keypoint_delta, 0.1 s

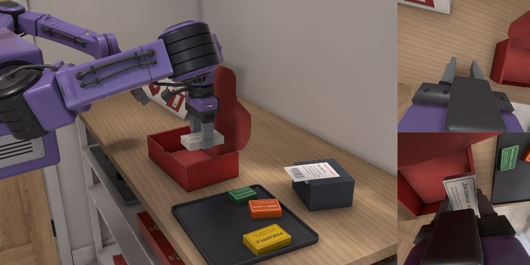R -8 474 1079, -1 100 -1, 43 0 -90, 57. L -199 452 1377, 44 86 25, 49 0 -87, 36. Base. Camera 596, -1 39 92, 100 3 0

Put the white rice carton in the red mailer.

R496544528498499496503500509 L500500500 B500500500
